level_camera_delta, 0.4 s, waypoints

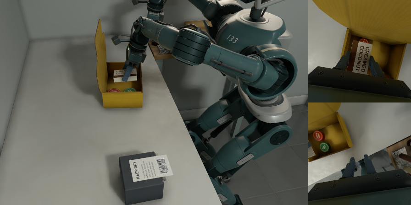R -7 533 1136, -17 99 1, 4 -1 100, 28. L -95 593 919, -36 93 -3, -8 0 100, 55. Base. Camera 718, 2 62 78, 100 -3 0

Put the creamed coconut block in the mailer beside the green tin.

R500500500 L488512601500502502498 B500500500
